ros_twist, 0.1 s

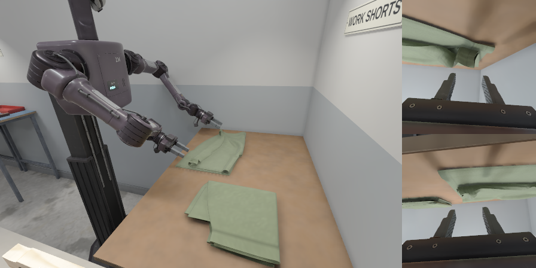R 384 68 72, 89 -14 -44, 16 99 0, 51. L 533 446 76, 88 -14 -46, 15 99 0, 50. Base. Camera 624 -735 538, -17 90 -40, 99 17 -4

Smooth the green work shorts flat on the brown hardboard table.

right_twist: {linear: {x: -0.056, y: 0.000, z: 0.039}, angular: {x: 0.04, y: 0.24, z: 0.00}}
right_gripper: {position: 0.051}
left_twist: {linear: {x: -0.070, y: 0.007, z: 0.039}, angular: {x: 0.03, y: 0.16, z: 0.00}}
left_gripper: {position: 0.050}
cmd_vel: {linear: {x: 0.000, y: 0.000}, angular: {z: 0.00}}
